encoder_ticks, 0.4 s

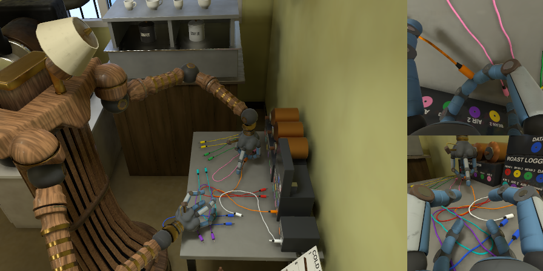R joints 56 61 -127 115 -96 -16 -81, 570 89 96, 41 91 -5, 63 -33 -71, 76, tips 0 -48 179, 48 0 179, 0 47 179, -47 0 179. L joints 65 86 -105 93 85 -75 19, 677 474 54, 1 0 -100, -98 18 -1, 0, tips 0 9 161, 122 0 173, 0 -8 161, -122 0 173. Torso joints 350. Base. Camera 921 -841 1328, -27 72 -64, 95 32 -5
2686,2744,608,3359,953,1870,1131,76,0,-48,179,48,0,179,0,47,179,-47,0,179,2793,3028,856,3111,3011,1194,2262,0,0,9,161,122,0,173,0,-8,161,-122,0,173,350,0,0,2048

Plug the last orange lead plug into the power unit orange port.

2685,2744,607,3357,951,1868,1134,76,0,-48,179,48,0,179,0,48,179,-48,0,179,2745,3075,871,3227,2986,1149,2367,0,0,-5,149,116,0,177,0,14,139,-116,0,177,352,0,0,2048
